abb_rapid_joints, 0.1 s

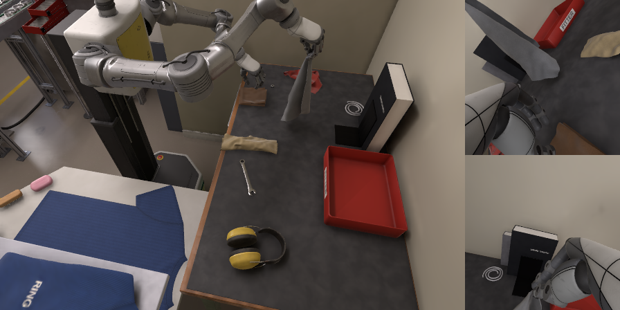R joints 94 38 -66 87 59 -77 92, 790 -2 1311, 16 32 -93, 96 -26 8, 0, tips 18 47 135, 24 56 136, 6 53 136, -11 51 131. L joints 51 49 -61 132 29 -93 60, 579 144 1039, 10 21 -97, -95 32 -3, 31, tips 15 -27 134, 25 -74 135, 7 -75 135, -11 -76 131. Torso joints 807. Base. Camera 689 -902 1820, -12 61 -78, 98 19 -1
T_ROB_R: MoveAbsJ [94.5,38.2,-66.3,87.3,59.1,-77.3,92.3], vmax, fine, tool0;
T_ROB_R: g_MoveTo 0.0;
T_ROB_R: Set_thumb [17.9,47.1,134.6];
T_ROB_R: Set_index [24.2,56.1,136.2];
T_ROB_R: Set_middle [6.4,53.2,136.4];
T_ROB_R: Set_ring [-11.3,50.9,131.5];
T_ROB_L: MoveAbsJ [51.0,49.1,-60.5,132.3,28.7,-93.0,59.7], vmax, fine, tool0;
T_ROB_L: g_MoveTo 31.5;
T_ROB_L: Set_thumb [14.7,-27.0,134.0];
T_ROB_L: Set_index [24.6,-74.1,135.1];
T_ROB_L: Set_middle [6.6,-75.4,135.1];
T_ROB_L: Set_ring [-11.2,-75.6,131.2];
Set_torso [807.1];
Set_base [0.0,0.0,0.0];

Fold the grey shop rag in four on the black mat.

T_ROB_R: MoveAbsJ [95.1,37.5,-66.6,87.9,59.0,-79.9,94.8], vmax, fine, tool0;
T_ROB_R: Set_thumb [21.0,71.4,123.7];
T_ROB_R: Set_index [21.2,39.5,129.8];
T_ROB_R: Set_middle [5.7,44.4,131.3];
T_ROB_R: Set_ring [-11.3,51.5,131.5];
T_ROB_L: MoveAbsJ [55.2,47.0,-63.6,131.8,28.8,-95.0,54.7], vmax, fine, tool0;
T_ROB_L: g_MoveTo 32.0;
T_ROB_L: Set_thumb [14.5,-27.0,134.3];
T_ROB_L: Set_index [24.6,-74.7,135.7];
T_ROB_L: Set_middle [6.6,-74.3,135.7];
T_ROB_L: Set_ring [-11.2,-74.9,131.2];
Set_base [-0.1,0.0,0.0];
